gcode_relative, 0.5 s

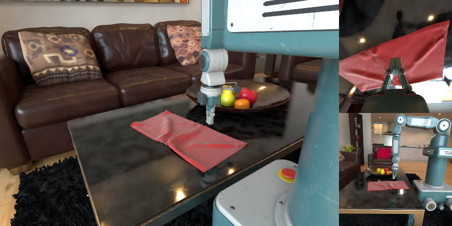R 413 -78 502, 5 -2 -100, -98 19 -6, 0. Base. Camera -49 347 790, 80 -46 -38, -52 -85 -5

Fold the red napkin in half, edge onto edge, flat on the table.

G91 G1 X-82.0 Y-7.7 Z-12.3 A1.0 B3.0 C-14.4 S0.0
